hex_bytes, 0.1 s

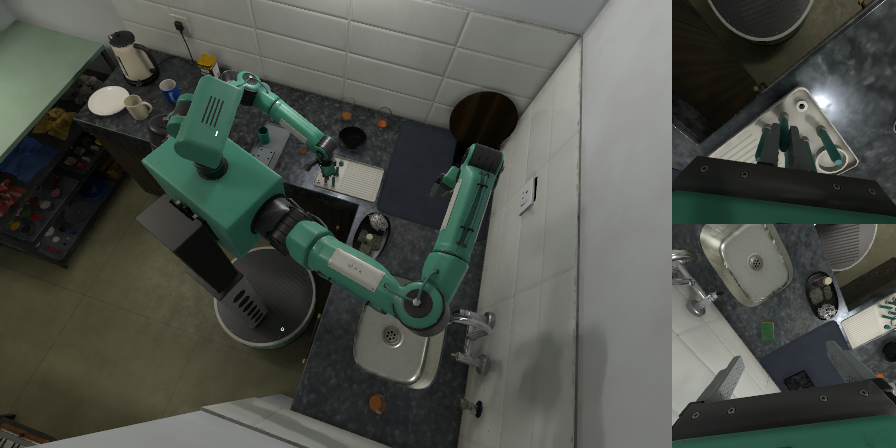R 366 861 472, 0 100 0, -79 0 62, 110. L 4 1312 849, 1 100 0, -41 1 91, 12. Base. Camera 2223, 3 91 42, 100 -4 0

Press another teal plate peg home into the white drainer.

8008008008008008000008037FF819800800800FFF800800800
